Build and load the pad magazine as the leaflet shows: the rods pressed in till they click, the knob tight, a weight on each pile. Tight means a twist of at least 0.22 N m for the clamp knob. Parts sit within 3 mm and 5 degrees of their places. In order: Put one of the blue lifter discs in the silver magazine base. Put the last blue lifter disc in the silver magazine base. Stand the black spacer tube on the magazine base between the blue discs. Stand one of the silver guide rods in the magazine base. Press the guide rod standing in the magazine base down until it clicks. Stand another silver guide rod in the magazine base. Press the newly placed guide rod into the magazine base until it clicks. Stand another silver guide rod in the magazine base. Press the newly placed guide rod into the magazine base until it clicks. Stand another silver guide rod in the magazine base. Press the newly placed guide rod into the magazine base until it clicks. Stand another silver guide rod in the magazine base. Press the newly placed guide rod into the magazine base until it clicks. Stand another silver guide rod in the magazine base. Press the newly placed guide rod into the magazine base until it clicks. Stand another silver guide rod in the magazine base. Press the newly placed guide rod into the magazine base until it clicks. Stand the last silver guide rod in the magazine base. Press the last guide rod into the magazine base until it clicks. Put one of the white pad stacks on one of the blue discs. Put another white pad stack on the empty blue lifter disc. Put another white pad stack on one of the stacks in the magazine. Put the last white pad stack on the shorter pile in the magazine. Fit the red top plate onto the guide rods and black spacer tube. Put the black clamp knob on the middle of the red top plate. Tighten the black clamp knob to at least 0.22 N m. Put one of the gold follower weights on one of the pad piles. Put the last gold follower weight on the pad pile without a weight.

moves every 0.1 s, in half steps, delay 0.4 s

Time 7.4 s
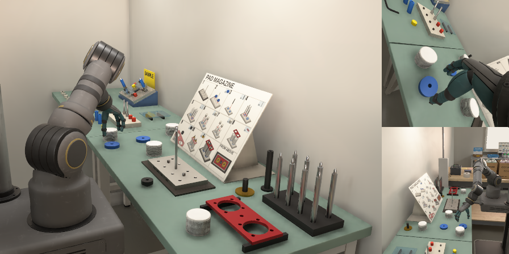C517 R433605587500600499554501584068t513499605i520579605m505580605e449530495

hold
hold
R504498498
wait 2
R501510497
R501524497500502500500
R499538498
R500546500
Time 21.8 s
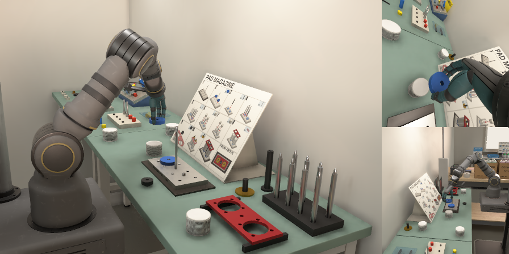C517 R477585567500600501527499596048t513506604i520566605m505567605e470520464

R555428386498496501500
R555434384498496501500
R556450381498496501500
R552488386498496501500
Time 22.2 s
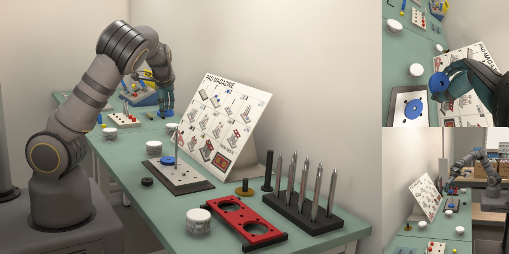C517 R485573549500600501525499597048t513506605i520566605m505567605e469516446

R549532396498496501500
R536578424498494501500t501511499
R523610451
R513628477500496500500
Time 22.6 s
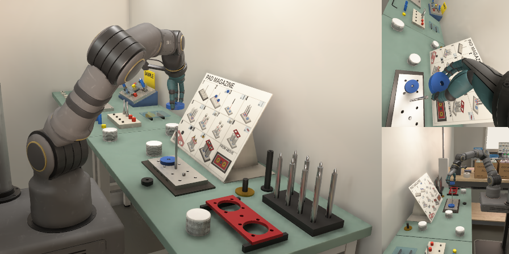C517 R494563531500600500523500597048t512506605i520566605m505567605e469518429

R506636490500496500500
R503636496e527518508
R499632498
R500612500500498500500
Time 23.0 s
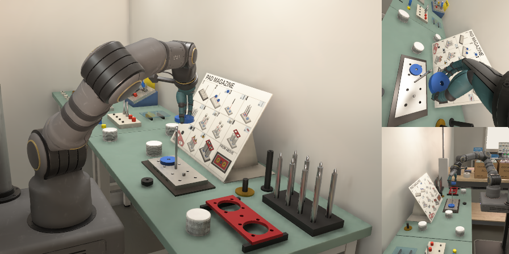C517 R500572517500600500521500598048t512506605i520566605m505567605e470524417

R499586498
R500550500
R500524500
Rt502511500
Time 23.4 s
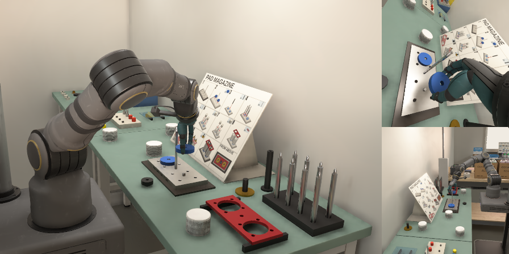C517 R501595515500600500519500598048t513506604i520566605m505567605e474527418

hold
hold
hold
hold
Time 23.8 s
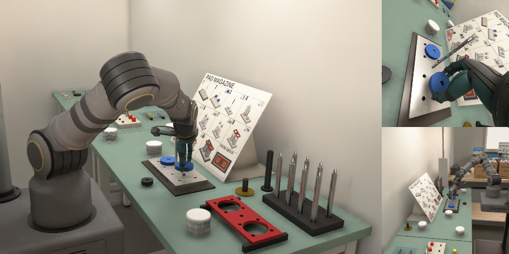C517 R501606515500600500518500598048t513506604i520566605m505567605e476528421

hold
R500500500
hold
hold
hold
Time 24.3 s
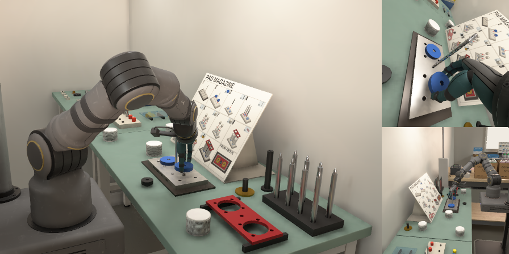C517 R501606516500600500518500598048t514506605i520566605m505567605e476528421

R502510499t499512499
R502522499
R502530499
R500532500501498502500
R500522500
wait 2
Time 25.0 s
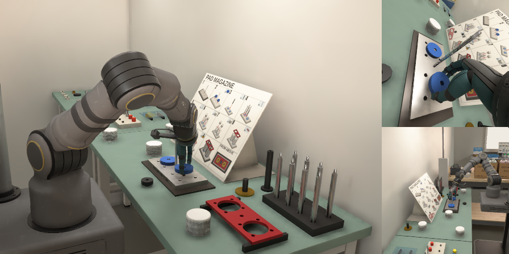C517 R501608516500600500518500598048t513506604i520566605m505567605e477528422

hold
R503500501500502500500t501509500i499496500m500495499
Rt500503500i500499500m500498500
Rt500499500i500501500m500501500
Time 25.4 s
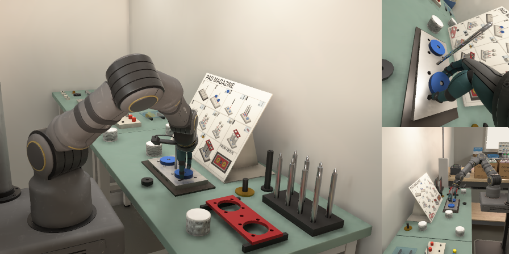C517 R501612516499600500517500598048t513506604i520566605m505567605e478529423

R500498500500500500500t500499500
R500482500t500498500i500502500m500502500
R505462497500502500500t500498500i500503500m500503500
R528444485500508500500t500495500i500507500m500507500
R555440468500514500500t500493500i500511500m500510500
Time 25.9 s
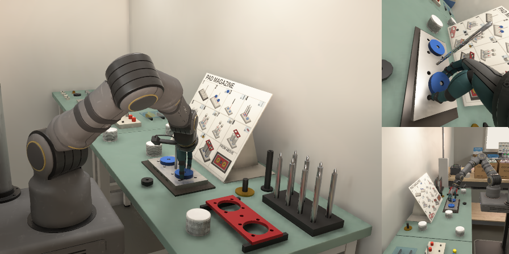C517 R501612516499600500518500598050t513505604i520567605m505568605e478529423

R582444454500518500500t500496500
R600448446500520500500
R612452446500520500500t500501500e504526470
R617454451500522500500e512524484
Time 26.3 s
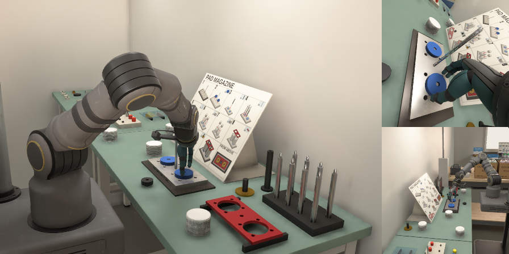C517 R502607515500600500519500598056t513502604i520570606m505571605e477528421

R620454462500522500500e522522502
R624456476499522498500e528518521
R625454492499522498500e537516539
R625456505499522498500e543518554
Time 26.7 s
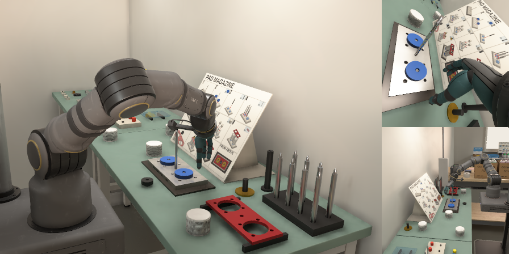C517 R517598507500600500529500596068t513498604i520579606m505579605e475531415

R624456515499522498500
R618460520499520498500
R599464519499518498500
R577472515499514498500
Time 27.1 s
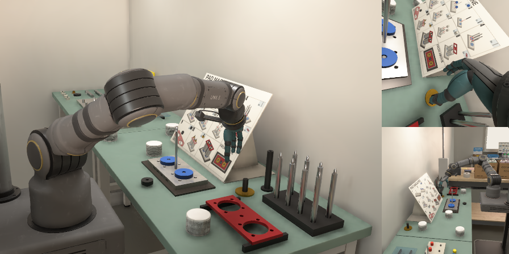C517 R537591502499600500541500591068t513499604i520579606m505579605e480535417

R546482509
R523492506501504497500
hold
hold
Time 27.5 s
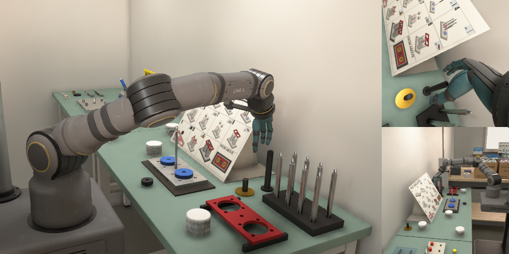C517 R556584505499600500551501586068t513499604i520579606m505579605e487538428

hold
hold
Re496492505
Re488474516
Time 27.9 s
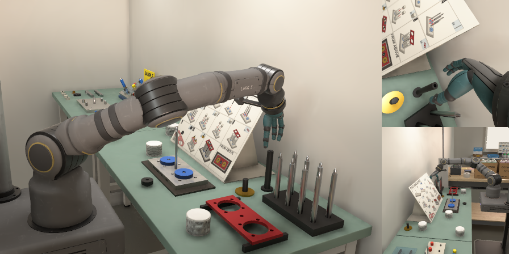C517 R562582506500600500554500584068t513499604i520579606m505579605e489540433

Re480458527
Re476450536
Re474452539
Re474456544
Re475462546
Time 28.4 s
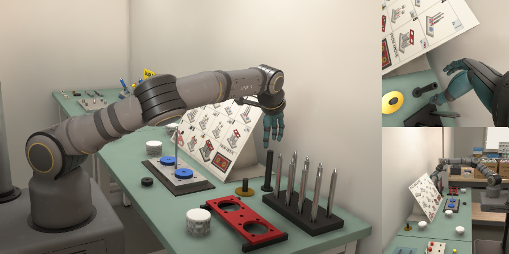C517 R562582506500600500554500584068t513499604i520579606m505579605e489538434

Re476468547
Re477472549
Re478478548
Re479480550
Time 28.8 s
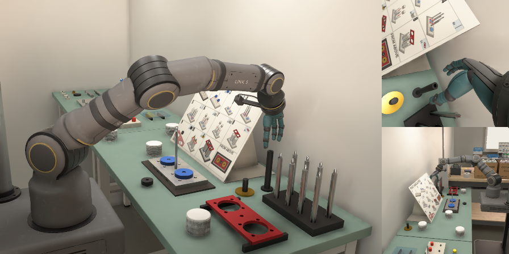C517 R562582506500600500554500584068t513499604i520579606m505579605e485531440

Re481484549
Re483488548
R502498499
hold
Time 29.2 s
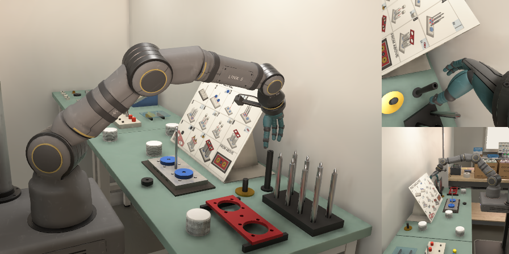C517 R562582506500600500554500584068t513499604i520579606m505579605e481526447

hold
hold
hold
R499510498t500505500i500496500m500495500
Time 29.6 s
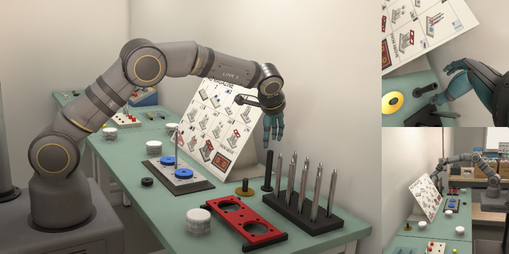C517 R562582506500600500554500584068t513499604i520579606m505579605e478524455

R499518498t500511500i500490500m500490500
R499528498t500512500i500489500m500488500
R499530498t500512500i500489500m500488500
R499532498498500501500t500511500i500490500m500490500
R499532498t500503500i500498500m500498500
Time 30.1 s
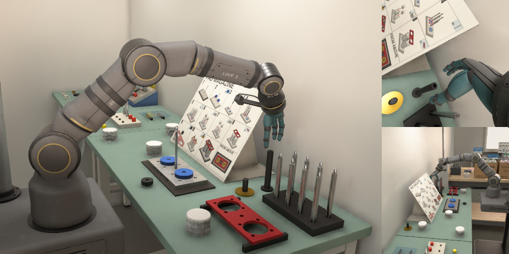C517 R562582506500600500554500584067t513499604i520579606m505579605e478524455

R500532500t500499500i500498500m500498500
R500530500t500503500i500497500m500498500
R502522499t500503499m500497499
Rt500502500m500498500
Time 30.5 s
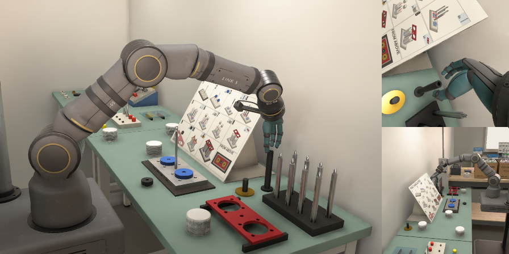C517 R562587506500600500554500584039t513513605i520565606m505564606e478524455

Rt500501500i500498500m500499500
R500500500t500505499i499497499m500497499
Rt500501500i500499500m500499500
Rt500501500i500501500
